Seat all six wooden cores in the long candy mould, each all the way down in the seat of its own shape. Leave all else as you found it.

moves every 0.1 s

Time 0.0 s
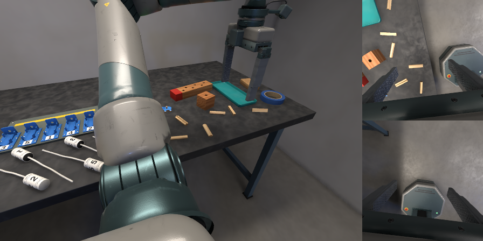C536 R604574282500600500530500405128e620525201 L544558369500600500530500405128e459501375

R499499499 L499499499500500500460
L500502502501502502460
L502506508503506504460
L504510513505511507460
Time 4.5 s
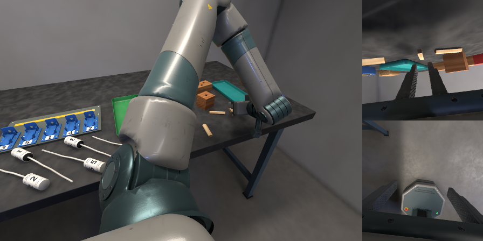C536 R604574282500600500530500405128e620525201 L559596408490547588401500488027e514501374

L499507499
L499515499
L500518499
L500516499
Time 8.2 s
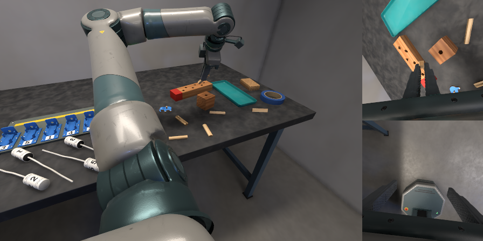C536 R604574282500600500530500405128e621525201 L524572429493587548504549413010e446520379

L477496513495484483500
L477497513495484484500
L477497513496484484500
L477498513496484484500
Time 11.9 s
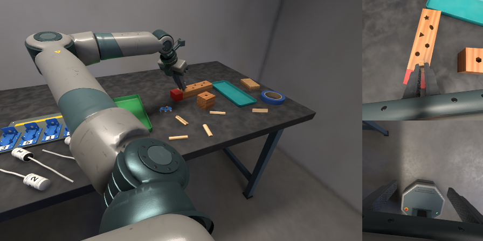C536 R604574282500600500530500405128e621525201 L503592443530588538579499439010e416530364

L499500498499500500510
L499500498499500500508
L500499499
hold
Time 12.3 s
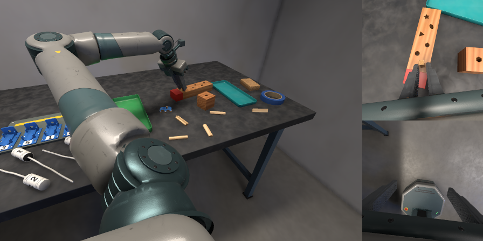C536 R604575282500600500530500405128e621525201 L503592443530588537579499439018e416530364

L499492498
L497481496
L496474493498498500515
L496473489494496500500
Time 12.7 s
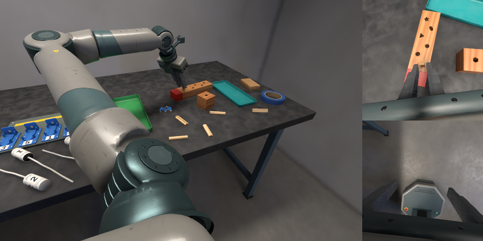C536 R604574282500600500530500405128e621525201 L502588442530588536579499439033e416529364

L497479483489492500500
L498486479485490500500
L498492475482488500500
L498495473481487500500
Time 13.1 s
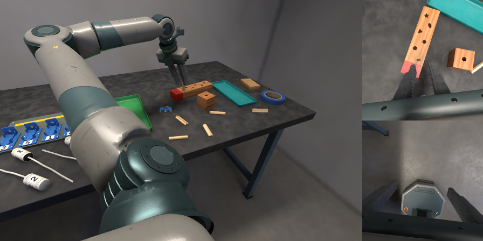C536 R604574282500600500530500405128e621525201 L502583437527592528584491447033e418526365

L498497473480486500500
L499499472480486500500
L499500473480487500500
L499501473480487500500
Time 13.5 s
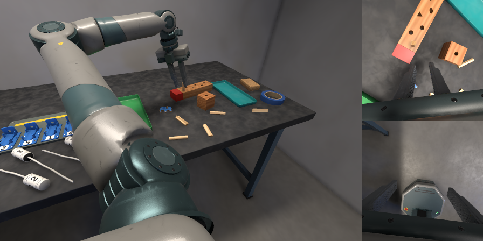C536 R604574282500600500530500405128e621525201 L501582428524597510592481465033e421525366

L499501474480487500500
L499502473480487500500
L498502474480487500500
L498503474480487500500
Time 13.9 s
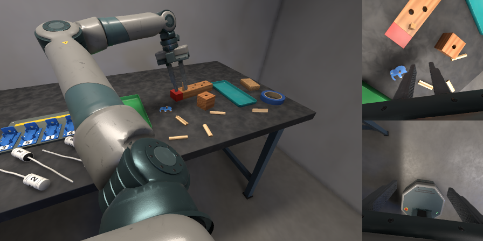C536 R604574282500600500530500405128e621525201 L501583418524596488596475487033e423525368

L499503475480487500500
L499503475480487500500
L499503475481487500500
L499503475481486500500
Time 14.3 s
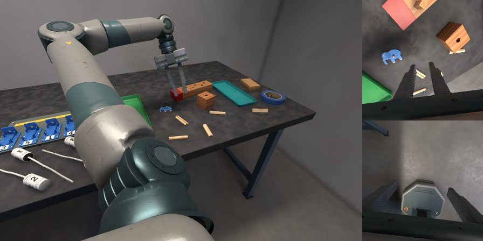C536 R604574282500600500530500405128e621525201 L501584411527592472596474506033e424525368

L499504475480486500500
L499505476480486500500
L499506476480487500500
L499506477480487500500
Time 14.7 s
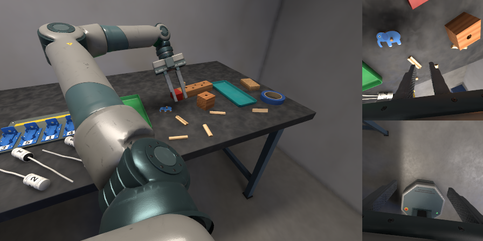C536 R604574282500600500530500405128e621525201 L501587402533583454593479530033e423526368

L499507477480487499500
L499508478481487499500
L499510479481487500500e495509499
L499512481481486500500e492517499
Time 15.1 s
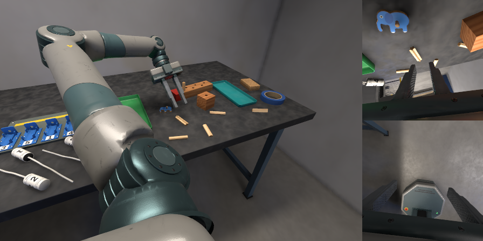C536 R604574282500600500530500405128e621525201 L500590395542570442587488548033e421528367

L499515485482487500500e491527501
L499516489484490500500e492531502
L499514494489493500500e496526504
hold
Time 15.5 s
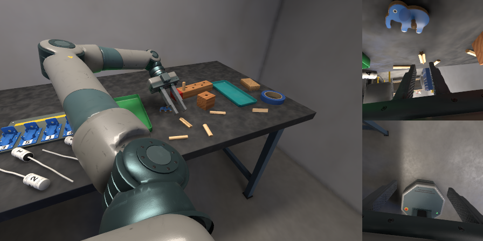C536 R604574282500600500530500405128e621525201 L500595391550558436580499560033e418536367

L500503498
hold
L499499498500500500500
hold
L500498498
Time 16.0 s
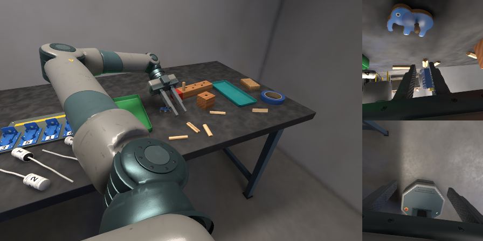C536 R604574282500600500530500405128e621525201 L500596391551557435579500562033e417538367

L506497493500501500500
L512495486500502500500
L516494481
L518494479500502500500
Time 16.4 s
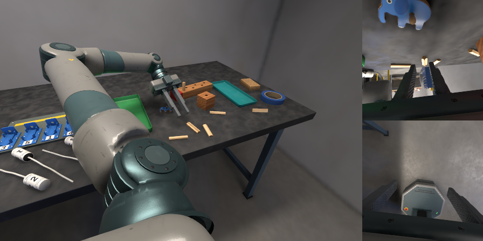C536 R604574282500600500530500405128e621525201 L504595387549557435580500560033e417537367

L518495479500502500500
L518497480500503500500
L515501483
L511505486500502500500
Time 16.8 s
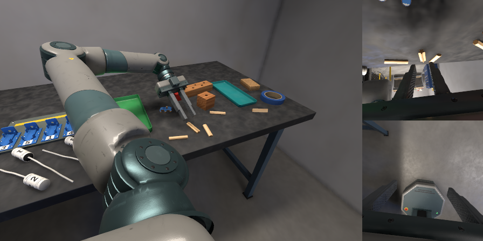C536 R604574282500600500530500405128e621525201 L509595381548557433581500558033e418537368

L507505491
hold
hold
hold
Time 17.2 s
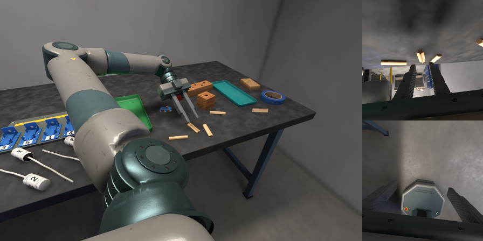C536 R604574282500600500530500405128e621525201 L512596379547557433582500557033e419537368

hold
L499507499
L499515499
L500518499
L500515499500501499500
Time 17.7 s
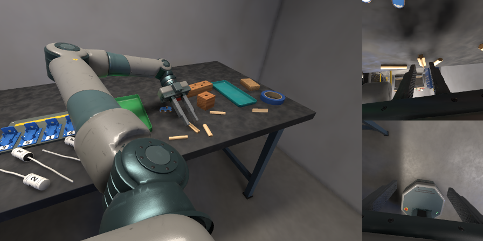C536 R604574282500600500530500405128e621525201 L512600379547557433582500557033e419538369

L500509499
hold
hold
L499499498501500500467
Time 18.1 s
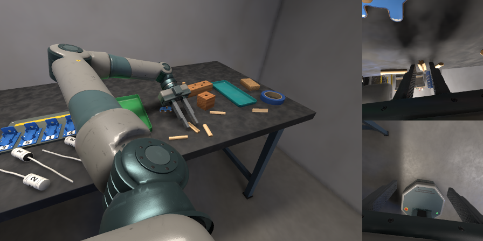C536 R604574282500600500530500405128e621525201 L512603379547557432582500557033e420539370

hold
hold
hold
L499497499501500500500
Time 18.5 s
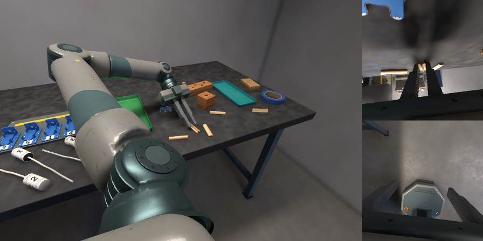C536 R604574282500600500530500405128e621525201 L512603379547557433582499557016e420538369

L499489500507499501500
L498479502514499502500
L499473508520499503500e486484484
L500471514523499503500
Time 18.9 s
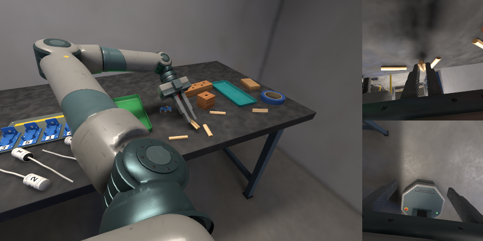C536 R604574282500600500530500405128e621525201 L511597380546569443582492557016e416535366

L502473520523500504500
L503475525523500504500
L505476530522501505500
L506477533522501506500
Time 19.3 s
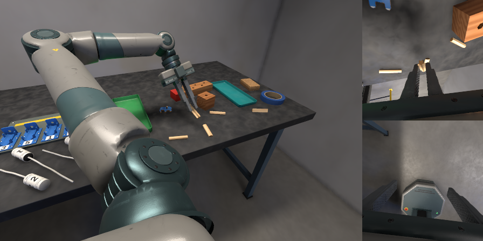C536 R604575282500600500530500405128e621525201 L513588390541584464583482553016e416529363

L507479537522502507500
L508480541522503507500
L510481545522504508500
L511481548522505509500
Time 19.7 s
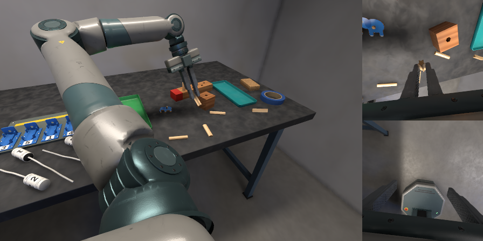C536 R604575282500600500530500405128e621525201 L516582404532593485587477544016e422524367

L512482551521506510500
L513483554520508510500
L515484556519509510500
L516486558519510510500
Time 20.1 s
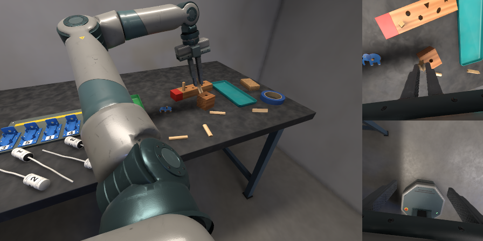C536 R604575282500600500530500405128e621525201 L521576423520598504593479530016e433522374

L516488560519510510500
L516489561519511510500
L516492562519511510500
L517495562520511509500
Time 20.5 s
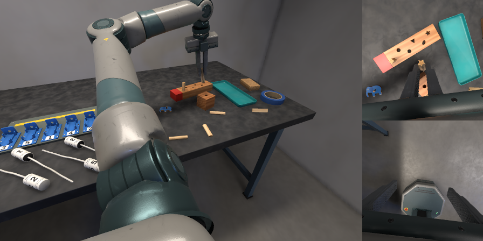C536 R604574282500600500530500405128e621525201 L527573444510597523598486514016e448525382

L516501561521511509500
L515506558521511508500
L512513548521510507500
L509519536520509506500
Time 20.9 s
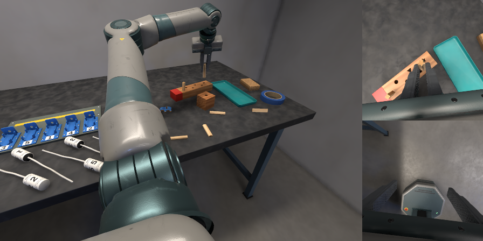C536 R604575282500600500530500405128e620525200 L532576463505590544600494500016e457526386

L505522522517508505500e498511502
L502520511514506504500
L501512503509504502500
L500505500
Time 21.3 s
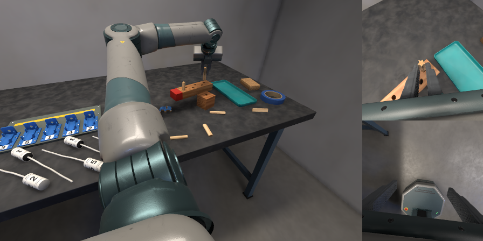C536 R604574282500600500530500405128e621525200 L533582467505582557600499493016e456528386

hold
hold
hold
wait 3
L498498497
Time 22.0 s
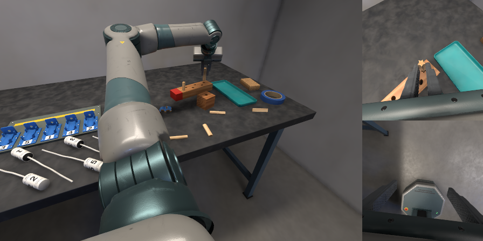C536 R604574282500600500530500405128e621525200 L533583468505582557600499492016e456528386

hold
hold
hold
hold
L499502499500499501500
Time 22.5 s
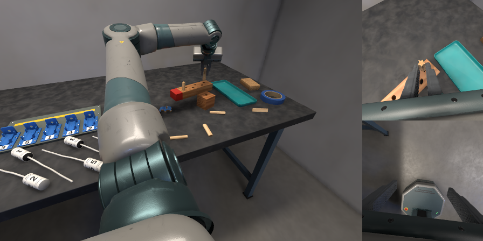C536 R604574282500600500530500405128e620525200 L533582467505582557600499492016e455528386

L499506500500498502500
L500507499
L500506499
L500505499
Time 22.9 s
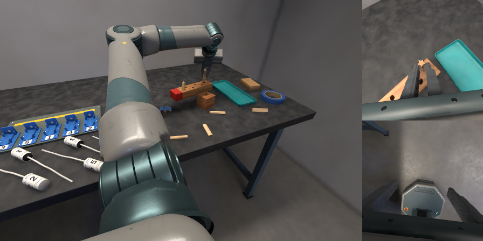C536 R604574282500600500530500405128e620525200 L533585467503582557600501494016e457529386

L499505499
hold
hold
L499500498
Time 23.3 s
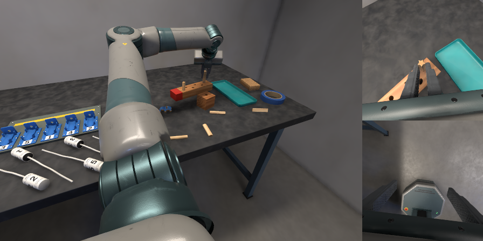C536 R604574282500600500530500405128e620525200 L533587468503582557600501494016e457530387

hold
hold
hold
L499502499
L499506499
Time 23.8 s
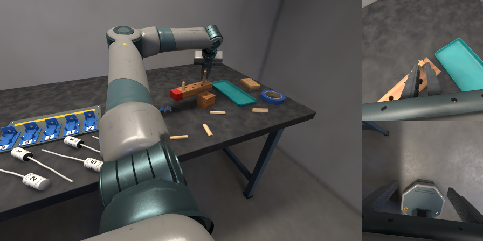C536 R604574282500600500530500405128e621525201 L533587468503582557600501494016e457530387

L499511498
L499512498
L499510498
L498507499
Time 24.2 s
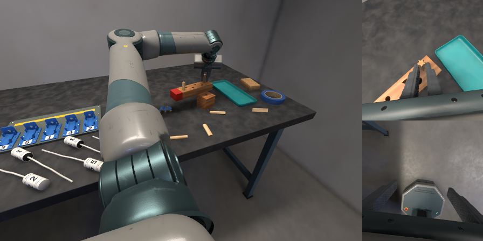C536 R604574282500600500530500405128e620525200 L533591467503582557600501494016e457532387

hold
hold
hold
L499501499500500500510
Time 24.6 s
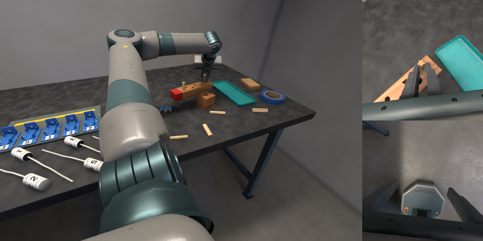C536 R604574282500600500530500405128e620525201 L533592468503582557600500494016e456532387

L499501499500500500509
L499500499
hold
L498495498
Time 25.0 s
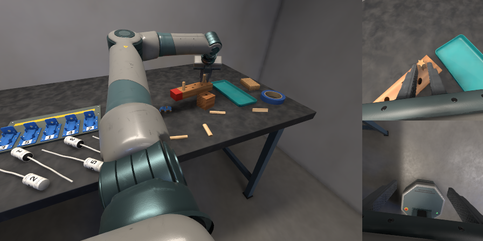C536 R604574282500600500530500405128e620525200 L533592468503582557600501494025e456532387

L498486495
L498477491499500500508
L498472480495499500500
L498473467490498499500
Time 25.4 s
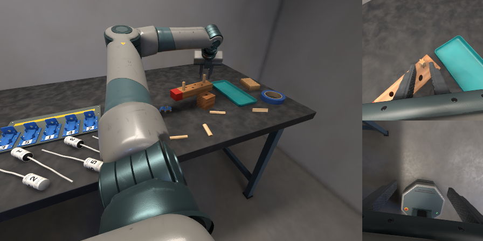C536 R604574282500600500530500405128e621525200 L533586464503584554600500495033e456529386

L497481454484497498500
L496489446480497498500
L495496442478496498500e496494497
L495500441477496498500
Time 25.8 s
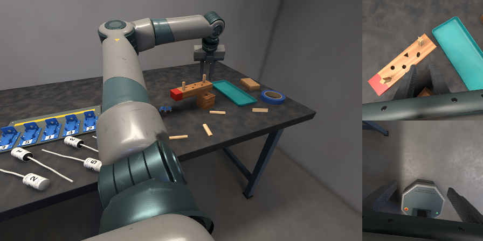C536 R604574282500600500530500405128e621525201 L531582447503594535600497499033e454526385

L495501440476496498500
L495502440476496498500
L495503440476495498500
L495504441476495498500
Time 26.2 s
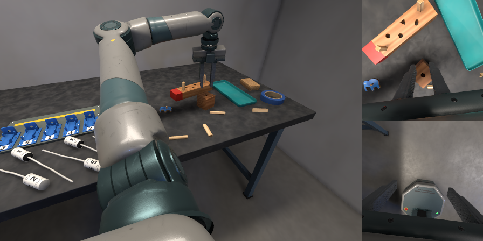C536 R604574282500600500530500405128e621525201 L530583427504599509600495505033e451526384

L495505441476496498500
L495505441476496498500
L495506441476496498500
L495506442476496498500
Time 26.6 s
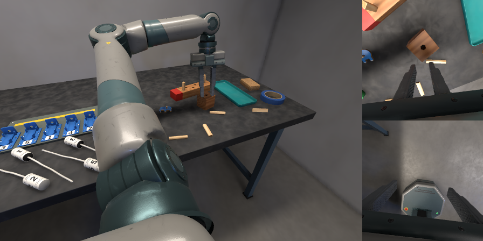C536 R604574282500600500530500405128e621525201 L528586407507598482599495511033e448528383

L495507442476496498500
L495508443476495498500
L495510444476495498500
L495512445476495498500
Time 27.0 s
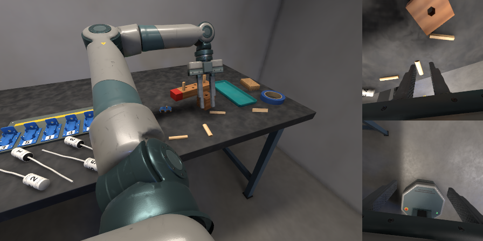C536 R604574282500600500530500405128e621525201 L527589389511590457598497517033e443528381

L496514452476496498500
L496516460477496498500
L498517473480496498500
L498516484484497498500
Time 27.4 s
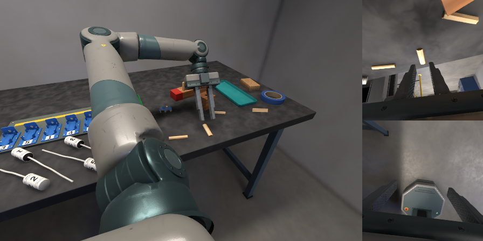C536 R604574282500600500530500405128e621525201 L526595376515576436597500523033e441530380

L499510492490498499500
hold
hold
hold
L499499499500500500500
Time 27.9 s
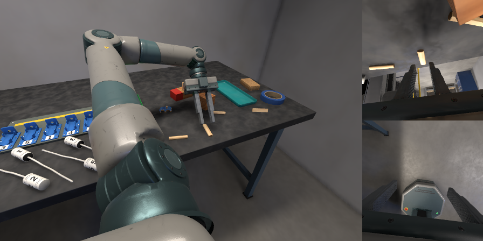C536 R604574282500600500530500405128e621525201 L526597375516571432597501524033e441531381

hold
L500504499
L500511498499500499500
L500516498
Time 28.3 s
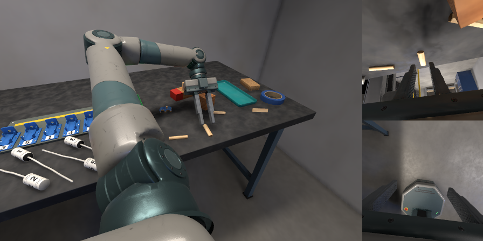C536 R604574282500600500530500405128e621525201 L526598375516571431597501524033e441532381

L500517498
L500512499
hold
hold
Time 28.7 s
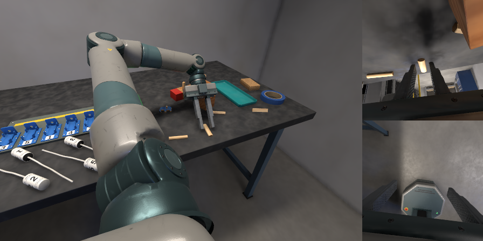C536 R604574282500600500530500405128e621525201 L526603375517570431597500524033e442533382

hold
L500499499500500500467
hold
hold
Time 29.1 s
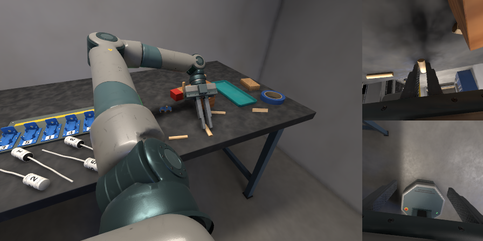C536 R604574282500600500530500405128e621525201 L526603375517570431597500524016e442533382

hold
L499493501502499501500
L500482504506497504500
L500472510510495508500
L501467519514492511500
